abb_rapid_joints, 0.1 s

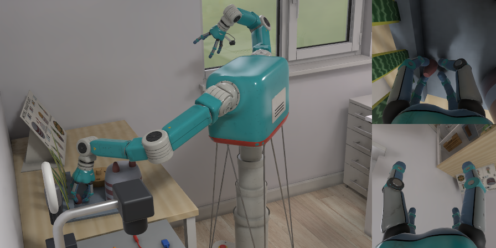R joints 97 91 -35 139 105 -98 29, 329 -278 434, 64 1 -76, 53 72 46, 126, tips 0 -73 123, 72 0 123, 0 72 123, -72 0 123. L joints 24 71 -24 76 64 -74 91, 465 625 31, 20 17 -96, -2 -98 -18, 29, tips 0 21 123, 21 0 124, 0 -22 124, -20 0 123. Torso joints 436. Base. Camera -674 1853 920, 44 -82 -35, -89 -46 -5
T_ROB_R: MoveAbsJ [97.1,91.2,-35.1,139.1,105.4,-98.1,29.5], vmax, fine, tool0;
T_ROB_R: g_MoveTo 126.1;
T_ROB_R: Set_thumb [0.0,-72.6,123.2];
T_ROB_R: Set_index [72.4,0.0,123.2];
T_ROB_R: Set_middle [0.0,72.4,123.3];
T_ROB_R: Set_ring [-72.5,0.0,123.2];
T_ROB_L: MoveAbsJ [24.2,71.3,-23.5,76.4,63.8,-74.0,90.7], vmax, fine, tool0;
T_ROB_L: g_MoveTo 29.3;
T_ROB_L: Set_thumb [0.0,20.7,123.1];
T_ROB_L: Set_index [21.4,0.0,123.8];
T_ROB_L: Set_middle [0.0,-22.0,123.9];
T_ROB_L: Set_ring [-20.1,0.0,122.8];
Set_torso [436.4];
Set_base [0.0,0.0,0.0];

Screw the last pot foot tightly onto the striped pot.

T_ROB_R: MoveAbsJ [97.1,91.1,-35.1,139.0,105.3,-98.1,29.5], vmax, fine, tool0;
T_ROB_R: Set_thumb [0.0,-72.5,123.2];
T_ROB_R: Set_index [72.3,0.0,123.3];
T_ROB_R: Set_middle [0.0,72.3,123.3];
T_ROB_R: Set_ring [-72.3,0.0,123.3];
T_ROB_L: MoveAbsJ [27.8,69.6,-24.6,71.3,67.1,-78.7,86.9], vmax, fine, tool0;
T_ROB_L: g_MoveTo 29.8;
T_ROB_L: Set_thumb [0.0,22.6,123.1];
T_ROB_L: Set_index [19.5,0.0,122.8];
T_ROB_L: Set_middle [0.0,-20.6,122.9];
T_ROB_L: Set_ring [-22.3,0.0,122.8];
Set_base [0.1,0.0,0.0];
